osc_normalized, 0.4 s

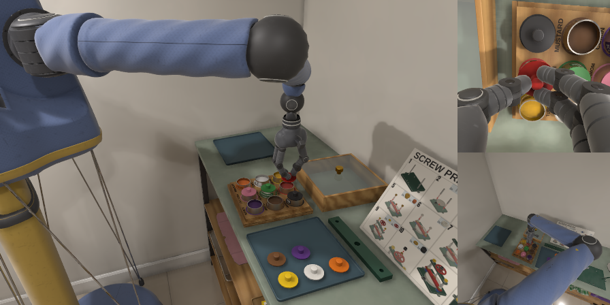R 676 -499 118, 0 -1 -100, -90 44 0, 4, tips 0 -14 177, 15 13 179, -15 11 178. Camera -99 -1162 749, 53 70 -47, 77 -63 -6

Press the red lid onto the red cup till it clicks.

[0.023, 0.073, -0.062, 0.000, 0.000, 0.000, 1.00, 0.000, 0.000, 0.000, 0.000, 0.000, 0.000, 0.000, 0.000, 0.000]
